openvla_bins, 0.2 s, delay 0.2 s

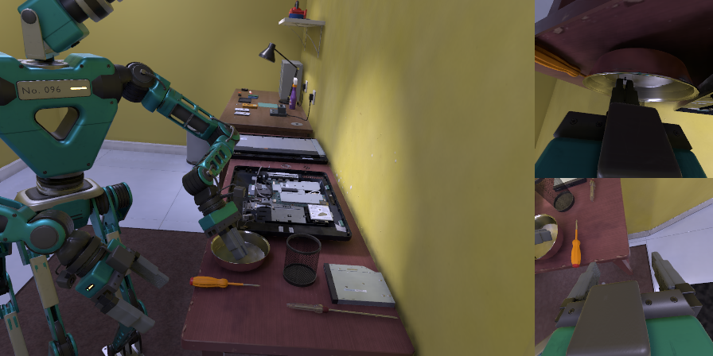R -207 221 638, 68 65 34, 2 44 -90, 94. L -66 186 882, 51 86 -1, 51 -29 81, 5. Camera 549, 8 -92 -38

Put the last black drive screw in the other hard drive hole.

128 128 128 128 128 128 255 129 120 125 128 128 128 17
